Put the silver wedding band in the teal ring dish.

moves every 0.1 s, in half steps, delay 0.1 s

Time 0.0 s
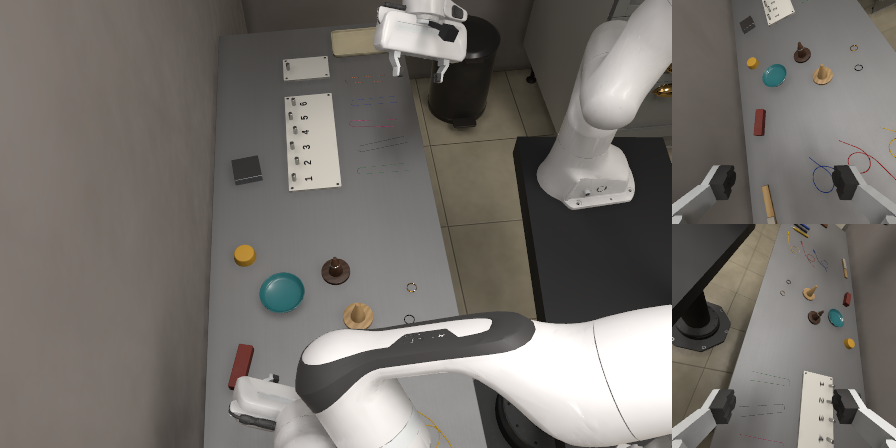C556 R534720486489563423412459479080e640637482 L480720329488570571594531485080e597639302

hold
R494504492499504499500
R487514479498508496500
R476526458496512493500
R463536437493520490500
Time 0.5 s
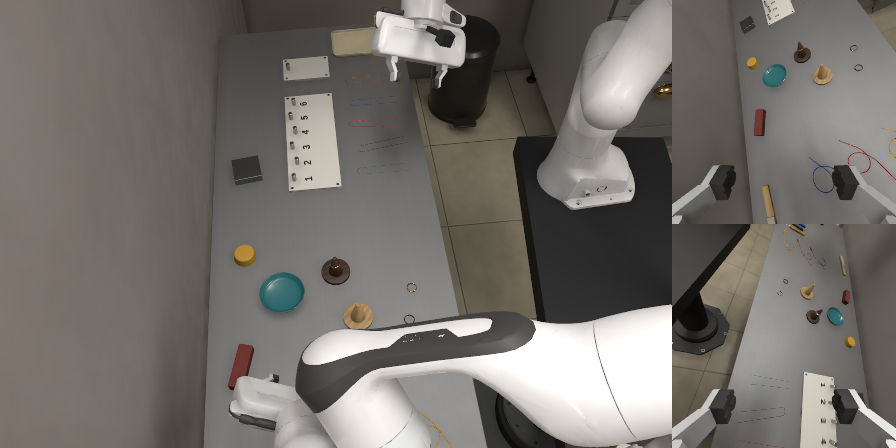C556 R532722483487562423410460483080e639637482 L480720328488570571594531485080e597639302

R454544423493524487500
R452546418494524489500
R450548416494524489500
R451548415493526487462
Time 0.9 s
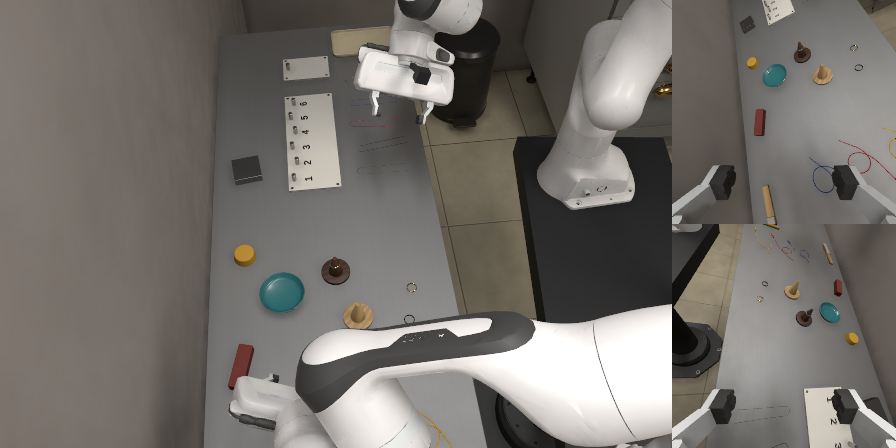C556 R522731466480560422405469500080e632636482 L480720329488570571594531485080e597639302

R451548415493526487500
R451548415494524489500
R450548416494524489500
R450550416494526489500
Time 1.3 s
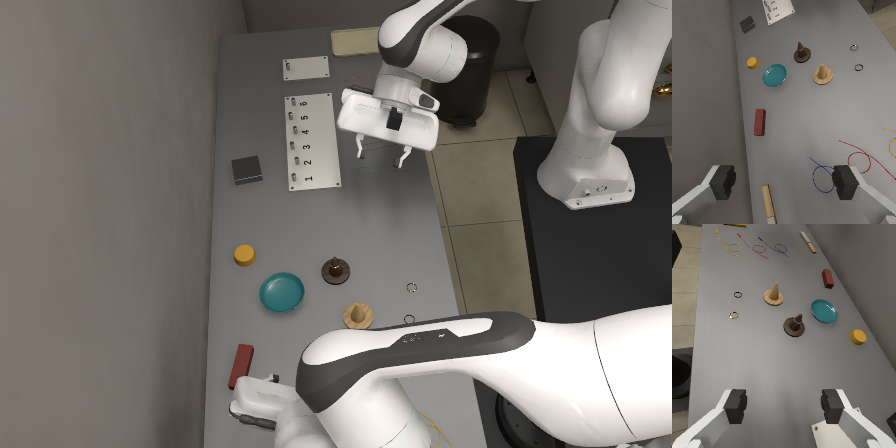C556 R513740449473558423404478517061e618637480 L480720328488570571594531485080e597639302

R450552416493526487500
R452556418493528487500
R454558423493528487500
R459558430491528486500
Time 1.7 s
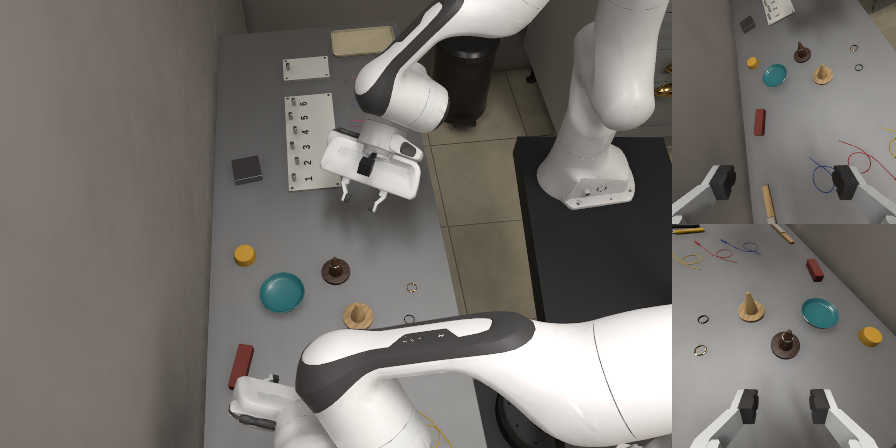C556 R501753429463558427408490539042e601641477 L480720329488570571594531485080e597639302

R468550447493526487500
R479536466494518492500
R488518483497510497500
R493508496
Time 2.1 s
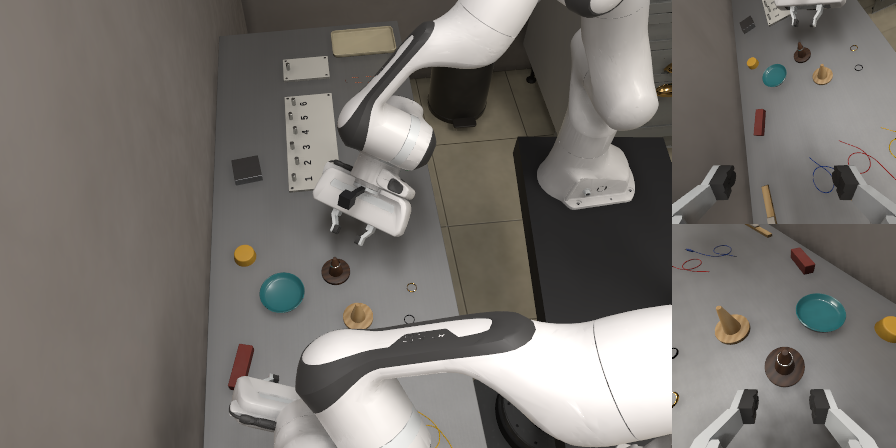C556 R495763419456557431415500553042e588648472 L480720328488570571594531485080e597639302

hold
hold
R499500499
R494508489
R487516479
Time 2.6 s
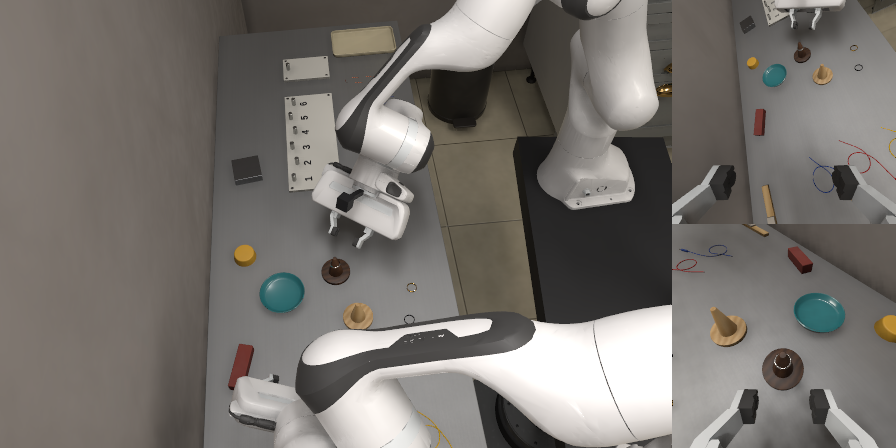C556 R494763418455557431416500554042e587649472 L480720328488570571594531485080e597639302

R481526468
R477532464
R481528468
R485518478
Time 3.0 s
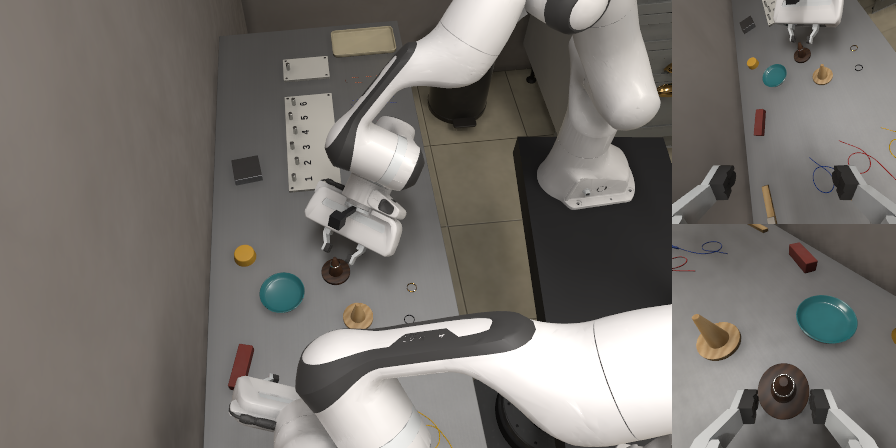C556 R490769411456558431416500554042e580654469 L480720329488570571594531485080e597639302

R493508490
hold
R499500501
R500498500500502500460
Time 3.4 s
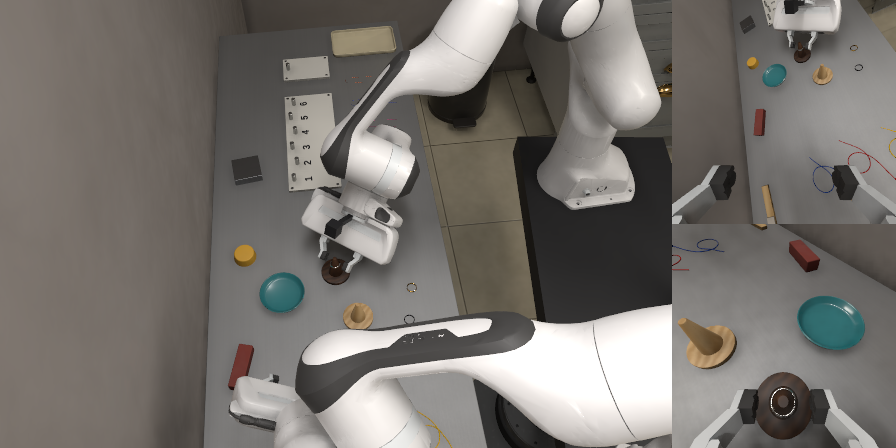C556 R489771409456557431416500554042e577656468 L480720328488570571594531485080e597639302

R500500500500500500460
R500500500500500500460
R500500500499500499462
hold
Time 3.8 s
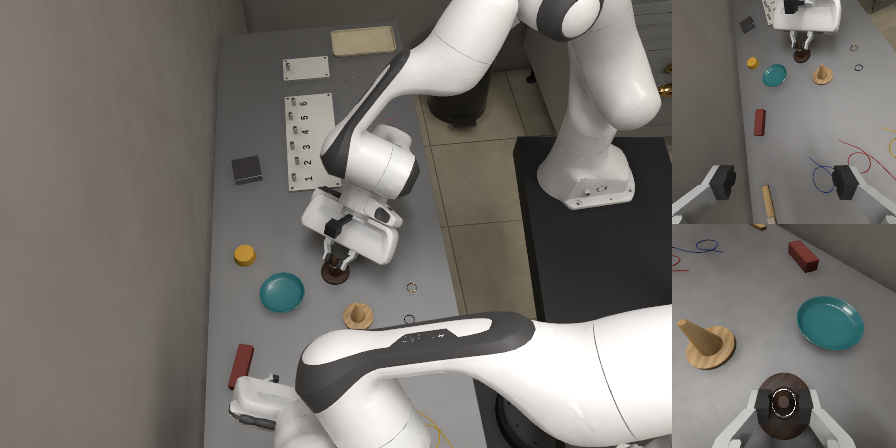C556 R488771409455557431416500554020e577656468 L480720328488570571594531485080e597639302

hold
hold
R500500500494500489500
R500500500487500479500
R499492501490500485500
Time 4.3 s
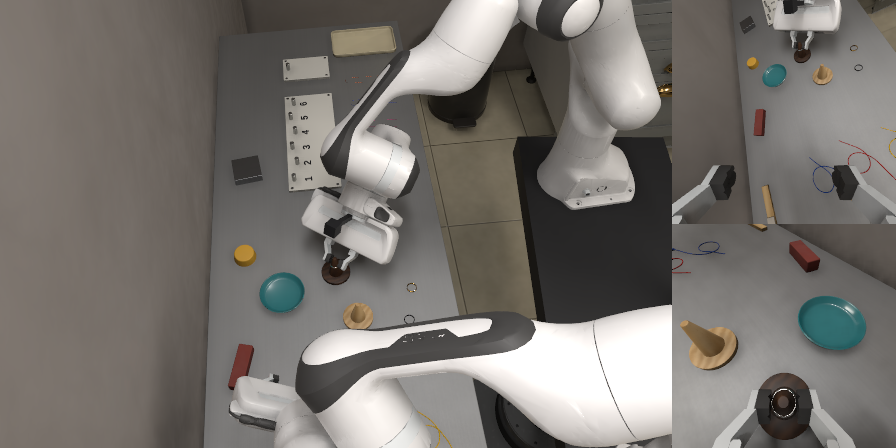C556 R489771409456557431416502554020e577656468 L480720328488570571594531485080e597639302

R500486500
R500486497 L500500500
R500496500
hold
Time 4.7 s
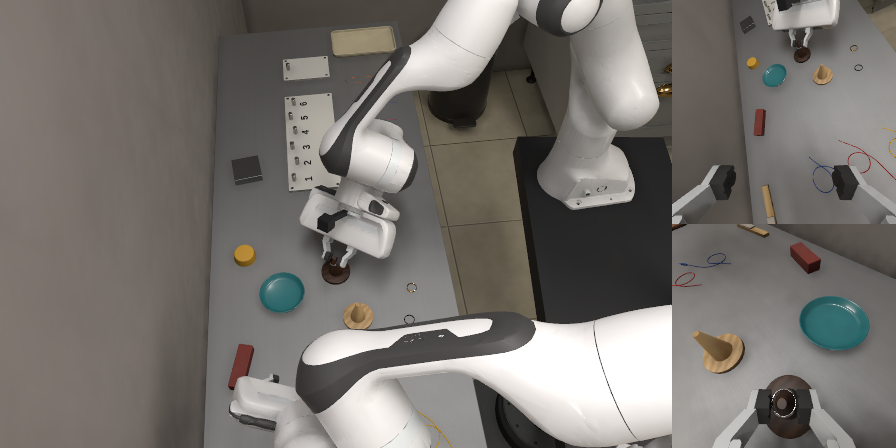C556 R488769409462557428417513554020e578655470 L480720328488570571594531485080e597639302

hold
R500486500503506500500
R497470500504512498500
R484454493508520497500
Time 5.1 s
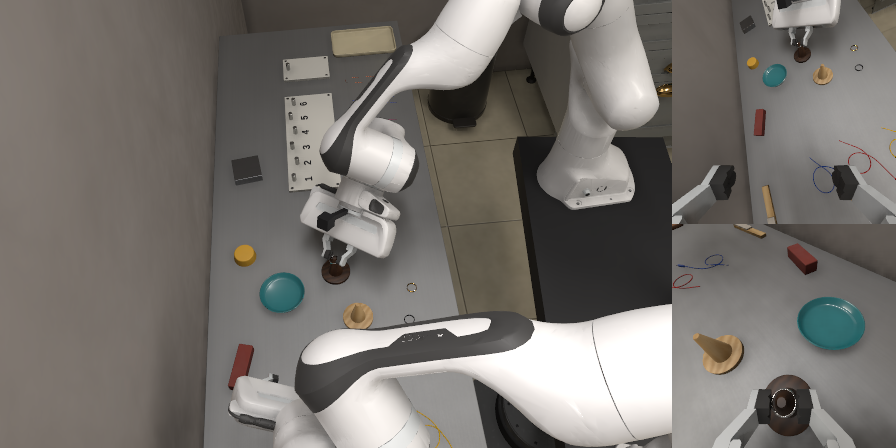C556 R488767409459558429419512557020e578655469 L479720329488570571594531485080e596639302

R466452487513528495500
R441468474514532494500
R424490466514534494500
R417512462514534494500
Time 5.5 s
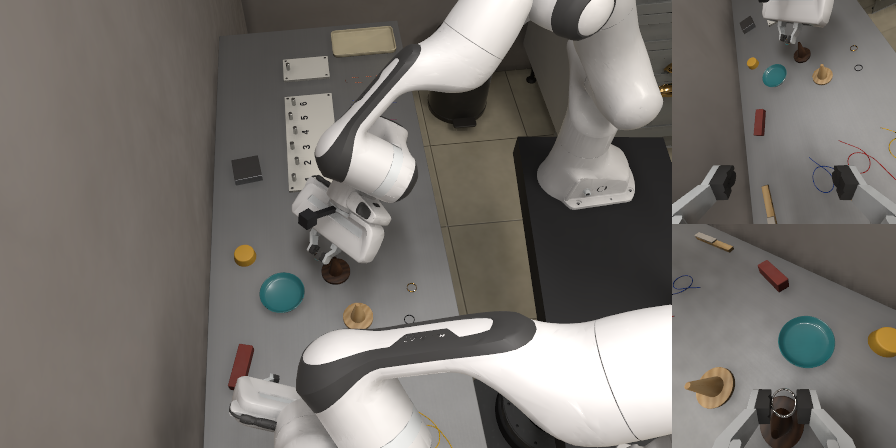C556 R479759406449566444433510573020e580655465 L480720329488570571594531485080e596639302

R420522462514534497500
R429538468514534497500
R440550476513530498500
R459548488510524498500
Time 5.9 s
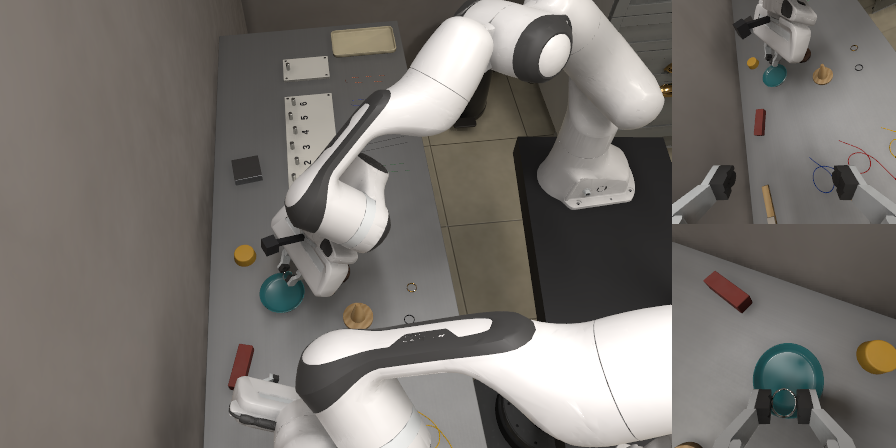C556 R464765398440573466454503589020e566672458 L479720329488570571594531485080e597639302

R481536493506516500500
R493520499503508500500
hold
hold
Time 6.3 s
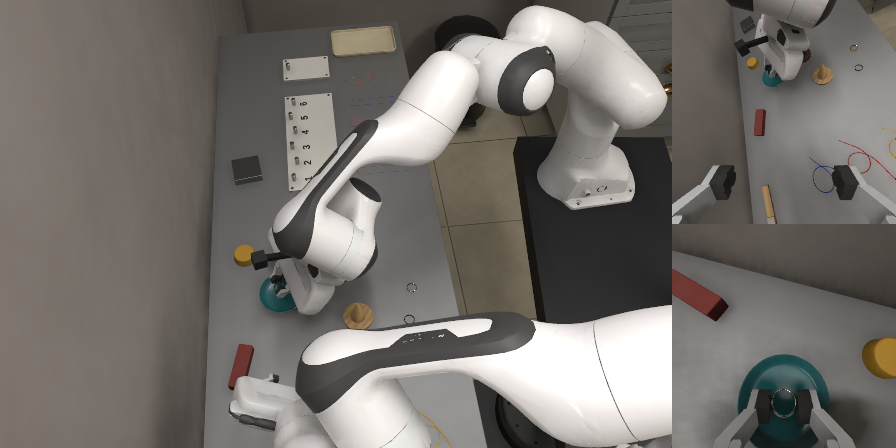C556 R460771397438574475463500593020e561685451 L480720328488570571594531485080e596639302

R500502500
R500502500
R500512500
R499520499
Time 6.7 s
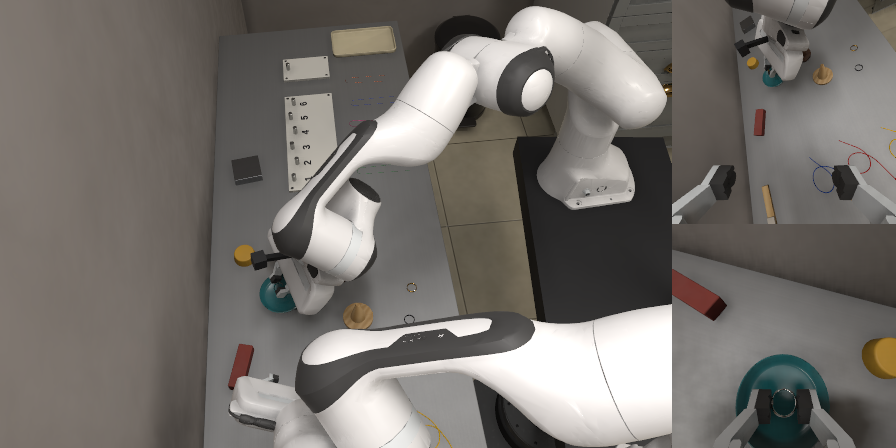C556 R460772397438574475463500593020e561685451 L480720329488570571594531485080e596639302

R500526500
R499522501
R500518500
R500514500
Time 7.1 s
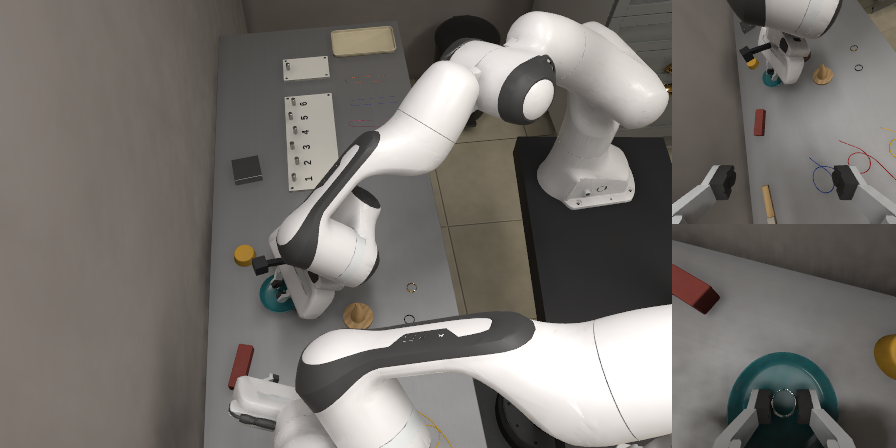C556 R460777397438574475463500593020e561687449 L480720329488570571594531485080e596639302

R500508500
hold
hold
R500500500500500500513
hold
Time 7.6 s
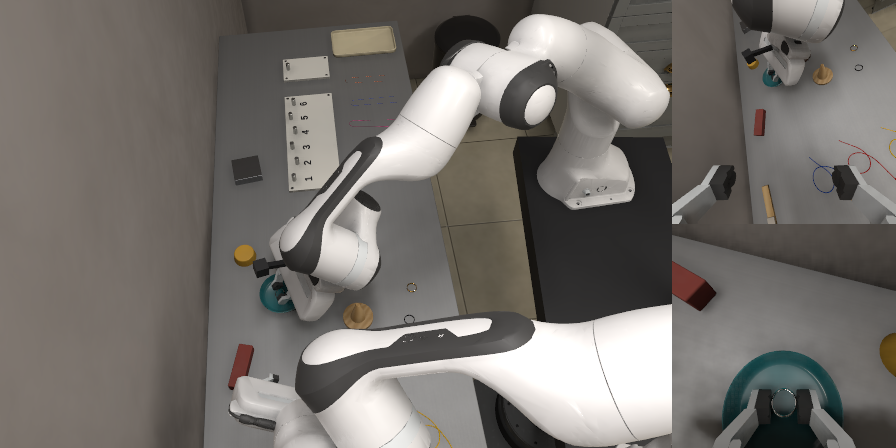C556 R460778397438574475463500593020e562687447 L480720329488570571594531485080e596639302

hold
hold
R500498500
R501484501
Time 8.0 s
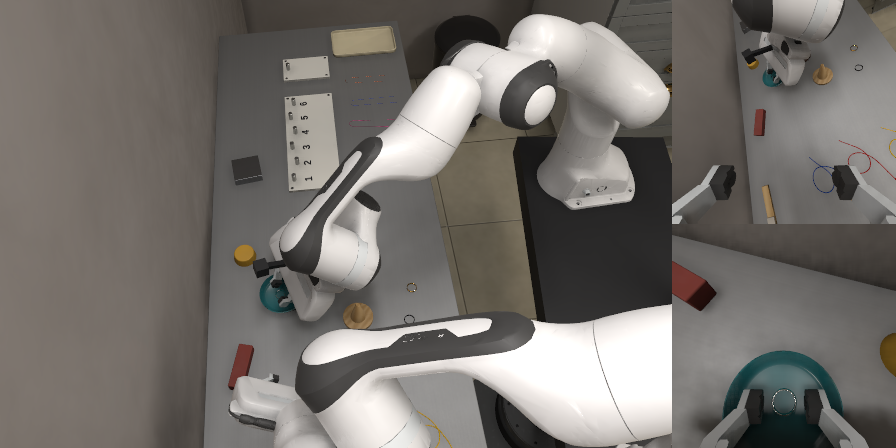C556 R460778397438574475463500593033e562687447 L480720329488570571594531485080e596639302

R504464501500500500540
R511438505500500500540
R523420508500500500526
R531412513
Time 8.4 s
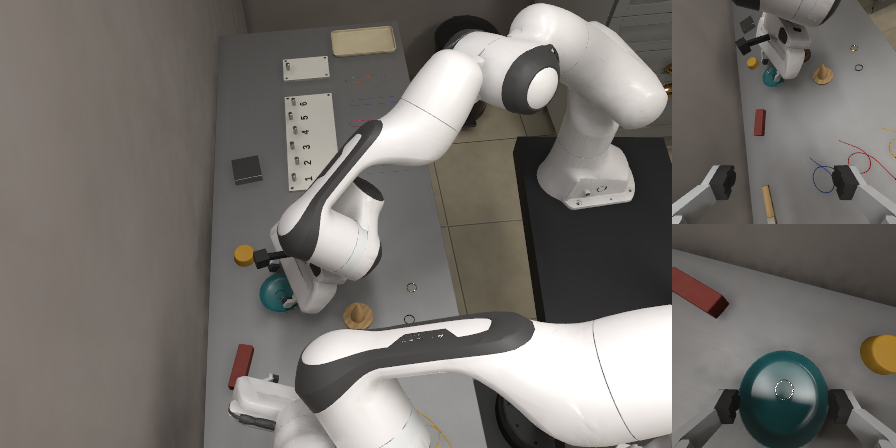C556 R461768398438574475463500593080e562683451 L479720328488570571594531485080e596639302

R537418513
R530438512
R523460508
R511484505
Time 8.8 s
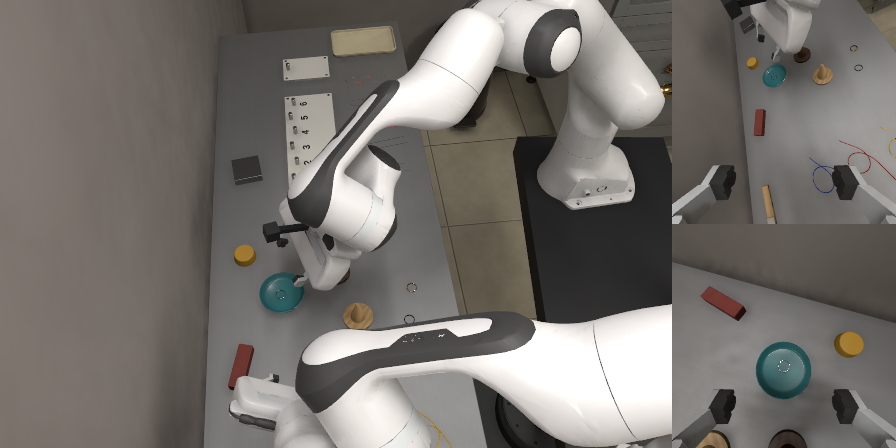C556 R468752400437574475463500593080e568670456 L480720328488570571594531485080e596639302

R504496501
hold
hold
hold
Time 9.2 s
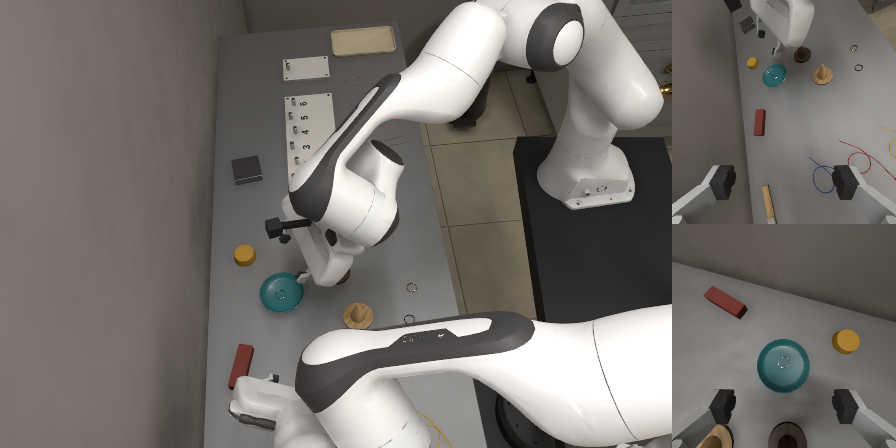C556 R469751401438574475463500593080e569668458 L480720329488570571594531485080e596639302

hold
hold
hold
hold
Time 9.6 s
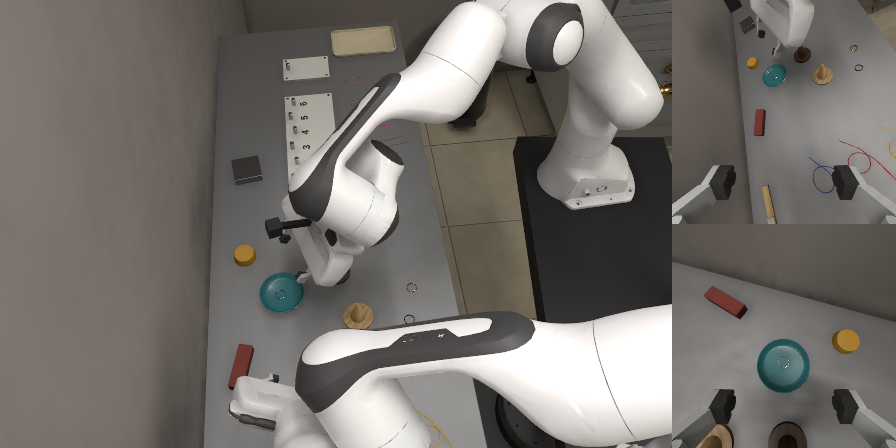C556 R469751401438574475463500593080e569668458 L480720329488570571594531485080e596639302

hold
hold
hold
hold
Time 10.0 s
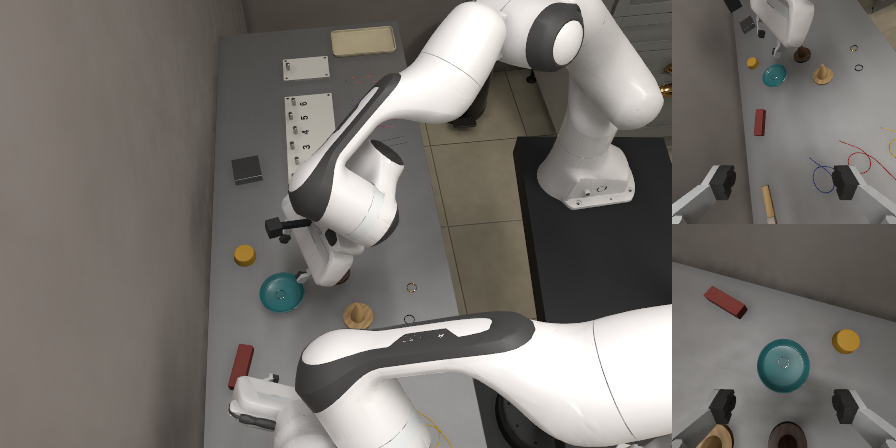C556 R469751401438574475463500593080e569668458 L480720329488570571594531485080e596639302

done
